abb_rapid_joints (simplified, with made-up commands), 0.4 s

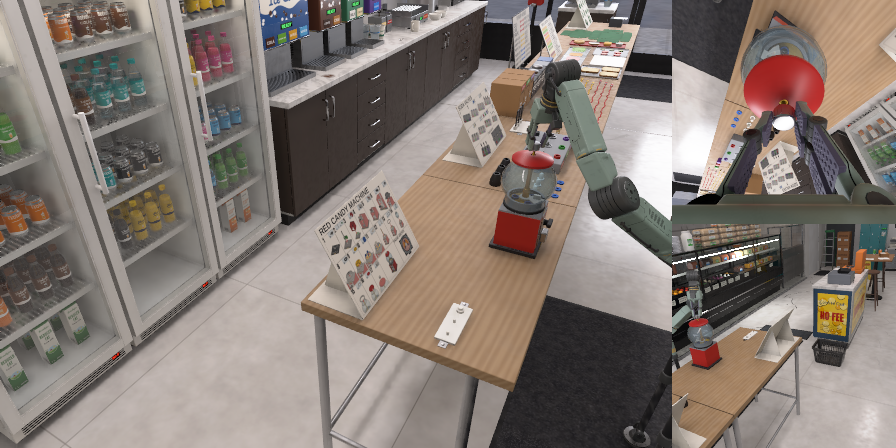R joints -44 124 51 67 59 115 -168, 690 -43 382, 16 -29 -94, 87 49 0, 28. Torso joints 567. Base. Camera 503 1503 998, 43 -73 -53, -87 -50 -3
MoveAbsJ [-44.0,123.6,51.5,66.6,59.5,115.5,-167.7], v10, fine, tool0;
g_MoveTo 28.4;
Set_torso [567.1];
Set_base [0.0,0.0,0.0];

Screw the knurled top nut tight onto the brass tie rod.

MoveAbsJ [-44.7,122.7,51.4,68.5,59.4,114.6,-168.3], v20, fine, tool0;
g_MoveTo 17.1;
Set_base [0.1,-0.1,0.0];
